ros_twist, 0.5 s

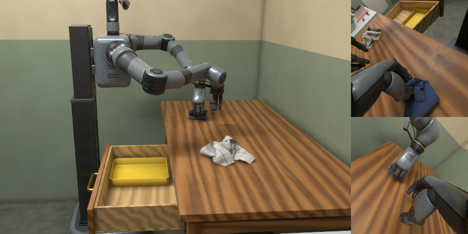R 538 -182 910, 0 2 -100, 30 95 2, 53, tips 17 12 123, 27 81 125, 6 82 124, -16 81 121. L 491 1 847, 6 30 -95, 22 93 31, 5, tips 16 -36 122, 24 -57 125, 6 -59 125, -13 -57 122. Base. Camera 91 -1836 1376, 15 95 -29, 99 -15 1

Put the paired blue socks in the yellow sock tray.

right_twist: {linear: {x: -0.004, y: -0.038, z: 0.020}, angular: {x: 0.00, y: 0.00, z: 0.00}}
right_gripper: {position: 0.053}
right_thumb: {thumb_x: 0.000, thumb_y: 0.000, thumb_z: 0.000}
right_index: {index_x: 0.000, index_y: 0.000, index_z: 0.000}
right_middle: {middle_x: 0.000, middle_y: 0.000, middle_z: 0.000}
right_ring: {ring_x: 0.000, ring_y: 0.000, ring_z: 0.000}
left_twist: {linear: {x: -0.006, y: -0.026, z: 0.002}, angular: {x: -0.13, y: 0.03, z: 0.00}}
left_gripper: {position: 0.043}
left_thumb: {thumb_x: -0.001, thumb_y: 0.014, thumb_z: 0.001}
left_index: {index_x: 0.001, index_y: -0.008, index_z: -0.002}
left_middle: {middle_x: 0.000, middle_y: -0.014, middle_z: 0.000}
left_ring: {ring_x: -0.002, ring_y: -0.015, ring_z: -0.001}
cmd_vel: {linear: {x: 0.000, y: 0.000}, angular: {z: 0.000}}
